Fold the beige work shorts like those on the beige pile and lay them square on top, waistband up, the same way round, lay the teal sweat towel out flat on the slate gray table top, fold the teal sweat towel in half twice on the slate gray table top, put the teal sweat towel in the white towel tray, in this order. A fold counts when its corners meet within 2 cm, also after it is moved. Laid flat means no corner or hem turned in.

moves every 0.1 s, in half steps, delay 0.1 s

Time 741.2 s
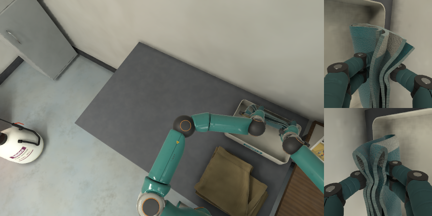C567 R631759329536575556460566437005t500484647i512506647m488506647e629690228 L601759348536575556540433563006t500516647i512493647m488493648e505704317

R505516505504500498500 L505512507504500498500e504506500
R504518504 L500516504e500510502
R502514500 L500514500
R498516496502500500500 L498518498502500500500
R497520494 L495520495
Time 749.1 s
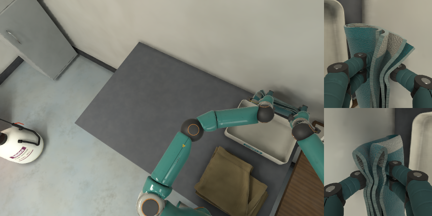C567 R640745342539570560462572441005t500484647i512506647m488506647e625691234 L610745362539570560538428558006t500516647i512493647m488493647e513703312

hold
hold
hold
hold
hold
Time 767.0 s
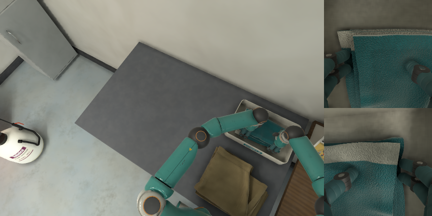C567 R624785317505599509446510417058t500462645i512537646m488537646e624706240 L594785338505600508554491583082t500550645i512451647m488451647e520720309

Ri500497500
Lt500499501
Ri500498500m500498500
hold
Rt500501500i500499500m500499500
Rt500494501i500506501m500506501
R500500498498500500500t500485501i500516501m500516501
Rt500481500i500520500m500520500
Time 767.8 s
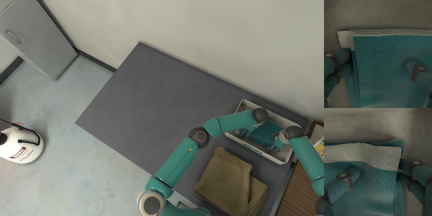C567 R624785317505599509446510417057t500462646i512536647m488536647e624706240 L594785338505600508554491583082t500550646i512451647m488451647e520720309

R498500498t500483499i500516499m500516499
Rt500487498
R500500498498500502500t500491498
R500500498496500502500t500496499
R498500500496500502500t500502500 Lt500500499
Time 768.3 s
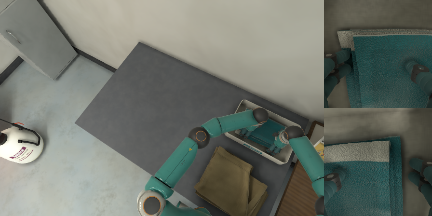C567 R623785316505600508446509416095t500441645i512554647m488554647e624706240 L594785338505600508554490583082t500550646i512451647m488451647e520720309

R498498500
R500498500496500502500t500503501
Rt500502501
R500500500498500502500 Lt500499500
R500500498498500500500
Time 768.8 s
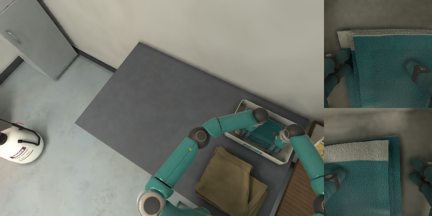C567 R623784316503600505446505416094t500443645i512554646m488555646e623707241 L594785338505600508554491583082t500550645i512451647m488451647e520720309

Rt500501500
Lt500499501m500500501
Rt500501500
Rt500501500
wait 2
R500494502 L502496502
R500488500 L502490502498500500500m500499499
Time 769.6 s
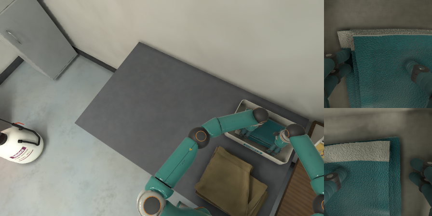C567 R623784316503600504446505416093t500444645i512554646m488555646e623707241 L594785338505600508554491583082t500550646i512451647m488451647e520720309

R500484500 L500482500m500500499
R500482500 L500478500498500502500i500501500
R500484500502500500500 L500480502t500501500
R500488500 L502486500498500500500
L500492500
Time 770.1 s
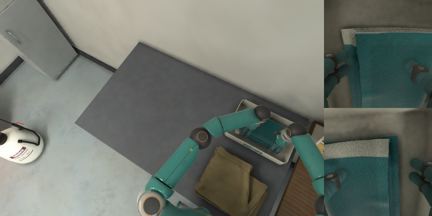C567 R623780316503600505446505416093t500444645i512554646m488555646e624705240 L594780338504600506555492583082t500550646i512451647m488451646e522718308

hold
R500500500
hold
Rt500496500i500504500m500504500 Lt500504500i500496500m500496500
R502500504t500491500i500510500m500509500 L500500502t500513500i500487500m500487500
R505500505i500509500m500509500 L502500504t500514500i500486500m500486500
R505500507502500498500t500494500e495496505 L502500504t500511500i500489500m500489500
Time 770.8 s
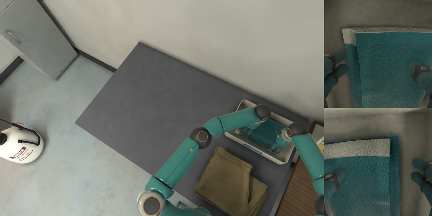C567 R623779316503600505446505416107t500437646i512562647m488562647e623705241 L594780338504600506554493584102t500560646i512441647m488441647e522717307

R505500509e491494507 L502500504502500500500
R507498511e491502507 L505498505
R508498513502500500500 L505498505
R507502511502500500500 L504500504
R507500511 L503500506
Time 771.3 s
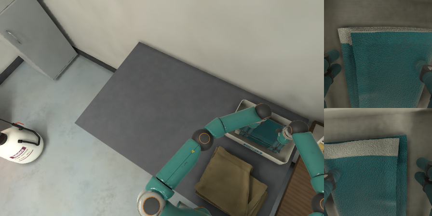C567 R625779319504600506446507416112t500435646i512564647m488564647e621706243 L595779340504600507554492584112t500565646i512436647m488436647e524718305

R505500509502500498500 L502500504502500500500
R503500506 L502500504
R502500504
R502500502
hold
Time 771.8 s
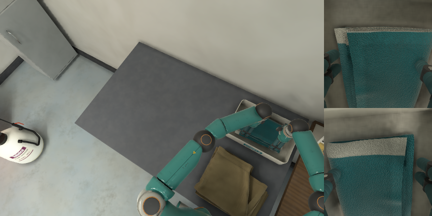C567 R626779321505600507446509416112t500435646i512564647m488564647e620707244 L596779340504600507554491584112t500565646i512436647m488436647e525718304

hold
R500504500 L500504500
R500508500 L500508500
R500510500 L500512500
R500512500 L500512500
R500512498 L500512498
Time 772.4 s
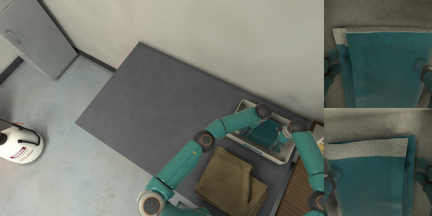C567 R626781321505600507446508416112t500435646i512564647m488564647e620708244 L596781340504600507554491584112t500565646i512436647m488436647e525719304

R500512500 L498512498
R500508500 L498510500
R498506500 L500508500
R498504498 L500504498
R498502496 L498500496
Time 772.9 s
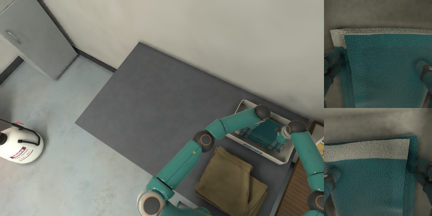C567 R626783321505600507446509416112t500435646i512564647m488564647e620709244 L596784340504600508554491584112t500565646i512436647m488436647e525720305

R497500494 L495500495
R497500492 L495500493
R497500492 L495500493
R495500495 L495500493
R495500495 L497500492
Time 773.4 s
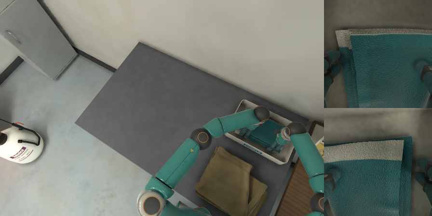C567 R625783319505600507446509416112t500435646i512564647m488564647e622708242 L595784338504600508554491584112t500565646i512436647m488436647e522719307

L498500496
R500498498
hold
hold
L500500498
hold
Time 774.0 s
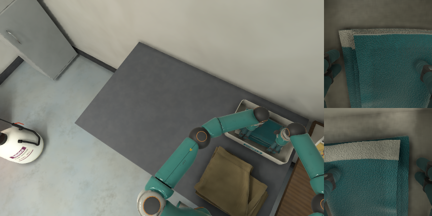C567 R625783319505600507446509416112t500435646i512564647m488564647e622707242 L594784338504600507554491584112t500565646i512436647m488436647e521719308

hold
R500496502t500497500i500504500m500503500 L502494502t500504500i500496500m500496500
R502490504t500496500m500504500 L503488506498500500500
R505488505498500502500 L505488507
R505490507 L505490509498500500500
R505496509498500502500 L507494509498500502500
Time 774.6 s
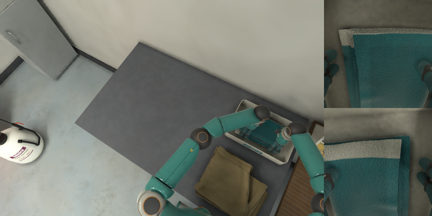C567 R625781319504600506446507416119t500431645i512568647m488568646e621708243 L595782339504600506554492584120t500569646i512432647m488432647e524719306

R505500509 L507500509498500502500
R505502509498500500500 L507504507
R505502509498500500500 L505502507498500500500
R503506506 L502504504
R502508500 L500506500
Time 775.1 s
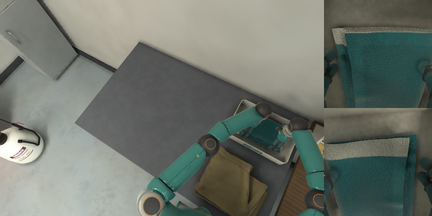C567 R627781322503600505446506416120t500431646i512568647m488568646e618710246 L596781341503600504554495584120t500569646i512432647m488432647e532720298

R500508500 L500508500
R500510500 L500510502
R500510500 L500510500
R500506500 L500506500
R500502500 L498504500
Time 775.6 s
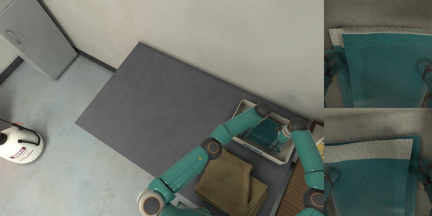C567 R627784322503600505446506416120t500431646i512568647m488568646e618711246 L596783341503600504554495584121t500570646i512432647m488432647e532722297

R500500498 L498502496t500499499
R497500494 L498500496
R495500495 L495500495
R497500494e504492498 L495500493
R495500493e504486498 L495500493
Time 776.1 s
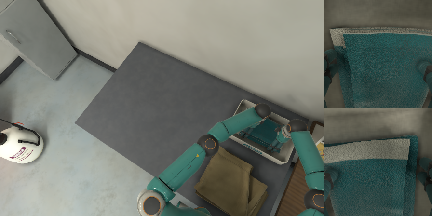C567 R626784321503600505446506416120t500431645i512568647m488568646e619710245 L596784340503600505554494584120t500569645i512432647m488432647e527721302

Re504492496 L495500493
R497500494 L495500495t500499501
hold
Lt500500501
hold
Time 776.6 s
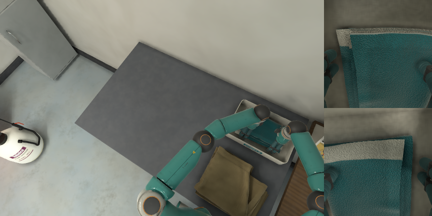C567 R625784320503600505446506416120t500431645i512568647m488568646e620709244 L595784339503600504554494584120t500569646i512432647m488432647e525720305

hold
R500492500498500500500 L500492500
R498482498 L500482498498500502500
R498478498498500502500 L498478498
R500480498498500502500 L500482498498500500500
R500488500 L500490500
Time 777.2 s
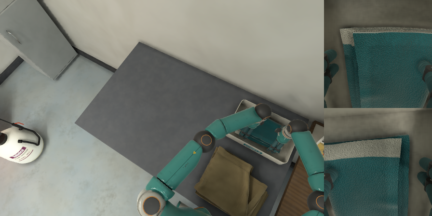C567 R625781319502600504446504416120t500431645i512568647m488568646e620708244 L595781338502600504554496584120t500569646i512432647m488432647e525719304

L500496500
hold
hold
R498500498t500505500i500496500m500495500 L500500498t500496500i500504500m500504500
R498500496t500513500i500488500m500488500 L498500498t500488500i500512500m500512500
R498500496498500500500i500488500m500488500 L496500496498500502500m500512500
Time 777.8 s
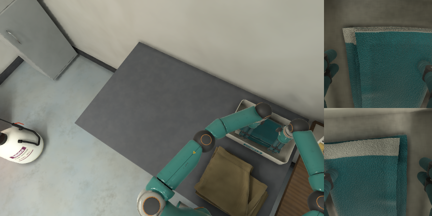C567 R625779319502600503446504416118t500432646i512567647m488567647e620707244 L595779338502600503554496584119t500568646i512433647m488433647e525718304

R498500496t500509500i500488500m500488500 L495502495t500491500i500511500m500511500
R497500494t500505500i500495500m500495500 L497502494t500495500i500504500m500505500
R497500494t500504500i500495500m500495500 L497500494t500496500i500504500m500505500
R495500495t500496500i500498500m500498500 L497500494t500501500i500501500m500501500
R495500495t500500501i500493500m500493500 L495500495t500501500i500505500m500505500
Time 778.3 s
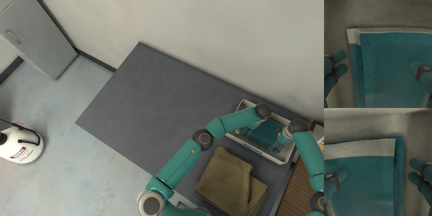C567 R624779318502600502446503416089t500446646i512552647m488552647e621706243 L594779336501600502555497584091t500555646i512446647m488447647e523717306

R495500495498500502500t500502500i500499500m500499500 L495500495t500500499i500502500m500501500
R497500494t500506500i500496500m500497500 L497500494498500500500t500498500m500502500
Rt500503499i500502500m500502500 Lt500491500i500505500m500506500
R500500498 Lt500498500i500501500m500501500
Lt500494500i500505500m500504500
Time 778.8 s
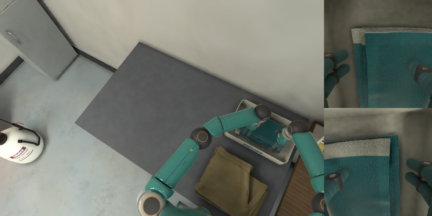C567 R623779316501600502446502416084t500448646i512549647m488549647e622706242 L593779335501600502554498584087t500553646i512449647m488450647e522717307

Lt500502500i500498500m500497500
R500504500 L500504500m500497500
R500508500 L500508500
R500512500 L500512500
R500512500 L500514500
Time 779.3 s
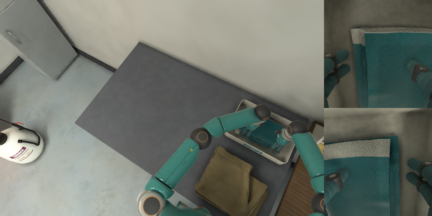C567 R623781316501600502446502416086t500447645i512551647m488550647e622707242 L593781335501600502554498584086t500552646i512450647m488450647e522718307

R500514500 L498514500
R500514500 L500514498
R500512500 L500512500
R500508500 L500510500
R500504502 L500506502t500500499
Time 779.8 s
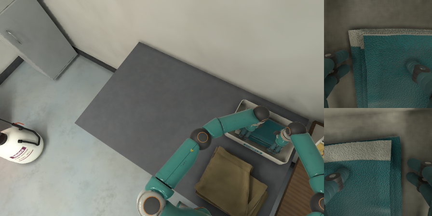C567 R623784316501600502446502416086t500448645i512551647m488550647e622709242 L593784335501600502554498584086t500552646i512449647m488450647e522720307

R502502504 L502502504
R505502505 L505502507
R505502507 L507502511
R505500509 L508500513
R505500509 L507500511
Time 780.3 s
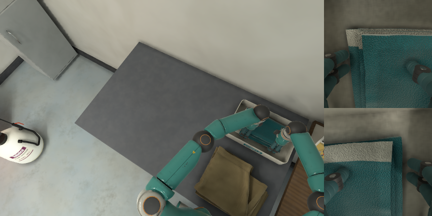C567 R624784318501600502446502416086t500448645i512551647m488550647e620710244 L594784338502600502554498584085t500551645i512449647m488450647e526721303

R505500507 L507502509
R505500505 L505502507
R502500504t500501500
Lt500502501
hold
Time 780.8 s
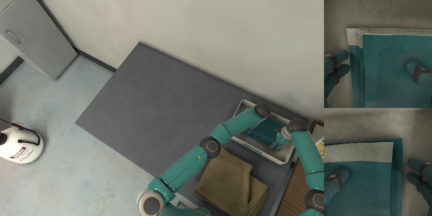C567 R625784319501600502446502416085t500448645i512551647m488550647e619711245 L595784339502600502554498584086t500552646i512449647m488450647e531722298

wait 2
L500490500502500500500
Rt500500501 L500480498
L498474498502500498500
L498476498504500498500
Rt500499500 L498486500t500499500
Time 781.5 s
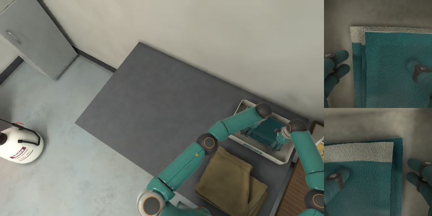C567 R625784319501600502446502416085t500448646i512551647m488550647e619711245 L595781339502600503554496584087t500553646i512449647m488450647e527719302

hold
L500500500
hold
Rt500499499
hold
Lt500492500i500508500m500508500
L498498500504500498500t500488500i500511500m500512500
L496496500505500495500i500511500m500512500
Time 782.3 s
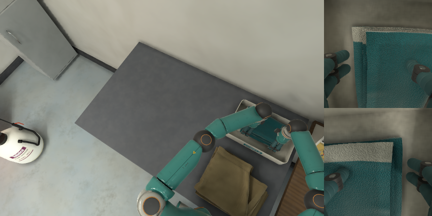C567 R625784319501600502446502416086t500447645i512551647m488550647e619711245 L595779339503600506554493584075t500546646i512455647m488455647e524717306

L494496501505500495500t500493500i500512500m500512500
L494496501506500497500t500496500i500512500m500512500
L494496503506500497500t500496500i500512500m500512500
Rt500500501 L494496503504500496500t500489500i500512500m500512500
L494496501504500496500t500488500i500511500m500510500
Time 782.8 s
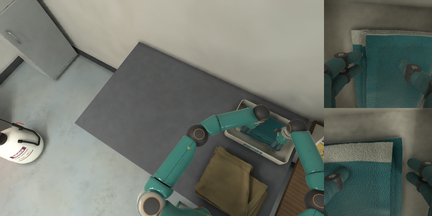C567 R625784319501600502446502416086t500447645i512551647m488550647e619711245 L593778339507599511554487583051t500538646i512470647m488470647e519715310

L494496501506500497500t500487500i500506500m500505500
Rt500501500 L494498501506500497500t500498499i500502499
L492500501506500497500t500495498i500505499m500506499
L492500499504500498500t500495500i500502500m500502500
L494500499504500498500t500494499i500503499m500503499
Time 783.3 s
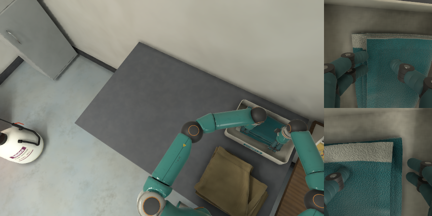C567 R625784319501600502446502416085t500448646i512551647m488550647e619711245 L592777340510598516553482583030t500526645i512479646m488479647e513714314

L492502497506500497500t500491497i500505498m500505498
L490504497505500495500t500499500i500499500m500499500
L492504497504500496500i500498501
L492504497504500498500
Rt500500499 L491504495506500497500
